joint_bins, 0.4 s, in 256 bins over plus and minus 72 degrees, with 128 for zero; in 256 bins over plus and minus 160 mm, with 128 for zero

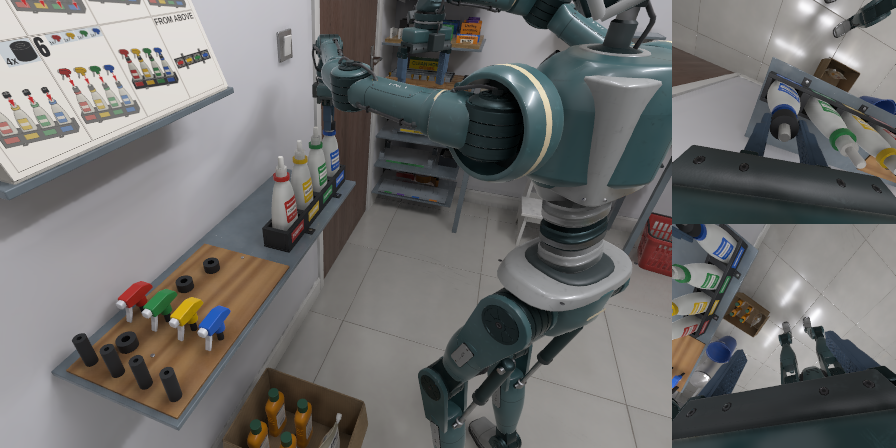R joints 114 2 -88 78 -67 98 -101, 411 69 355, 0 0 -100, 0 -100 0, 110. L joints 89 17 -81 40 82 -95 -107, 634 205 202, -1 1 -100, -77 63 1, 35. Torso joints 480. Base. Camera -356 733 611, 72 -40 -56, -48 -87 1

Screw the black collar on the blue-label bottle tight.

128 128 128 128 128 128 128 255 129 129 125 129 131 129 52 59 129 128 128 128
